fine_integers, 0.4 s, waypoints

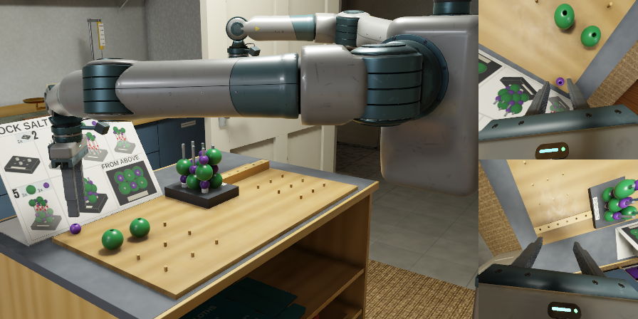R 750 -259 215, 0 0 -100, 42 91 0, 80. L 779 331 76, -1 0 -100, -64 77 0, 44. Base. Camera -219 942 502, 61 -75 -27, -78 -63 -2
75009,-25871,21500,6829,30661,12,8000,77857,33064,7614,10734,-29447,11,4422,0,0,0

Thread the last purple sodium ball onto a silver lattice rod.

75005,-25892,21507,6830,30668,37,8000,78158,34029,7078,10760,-29507,-38,4422,0,3,-2
